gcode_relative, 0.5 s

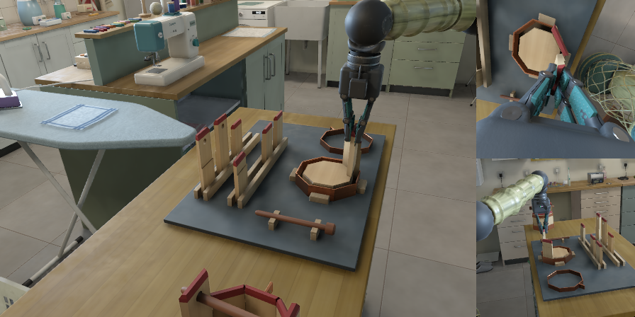R 643 -274 169, 1 0 -100, -99 14 -1, 9. Camera 670 530 532, 26 -84 -48, -96 -27 -5

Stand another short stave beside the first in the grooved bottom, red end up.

G91 G1 X-8.0 Y-1.6 Z-3.6 A0.0 B0.0 C0.0 S0.0
